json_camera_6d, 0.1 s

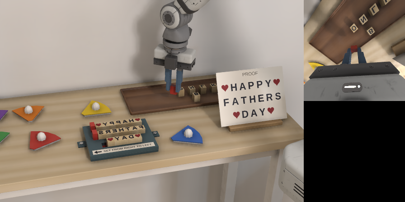R 63 -42 1433, -2 86 51, 94 19 -29, 19. Base. Camera 743, 1 -87 -50
{"arm": {"position": [0.063, -0.042, 1.433], "rotation": [0.341, -0.474, 0.812, 0.940, 0.186, -0.286], "gripper": 0.019}, "base": [0.000, 0.000, 0.000]}

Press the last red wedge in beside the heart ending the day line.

{"arm": {"position": [0.043, -0.042, 1.403], "rotation": [0.438, -0.451, 0.777, 0.899, 0.232, -0.372], "gripper": 0.000}, "base": [0.000, 0.000, 0.000]}
